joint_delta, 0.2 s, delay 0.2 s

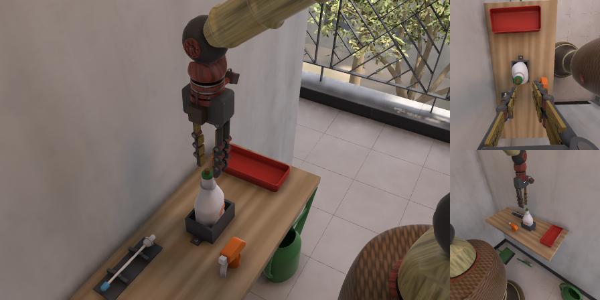R joints 21 -1 29 99 2 52 -92, 497 -174 1093, 1 2 -100, -94 34 0, 36. Torso joints 259. Base. Camera 316 489 1715, 17 -74 -65, -98 -20 -2

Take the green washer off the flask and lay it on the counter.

R504528493469484511507500 B500500500
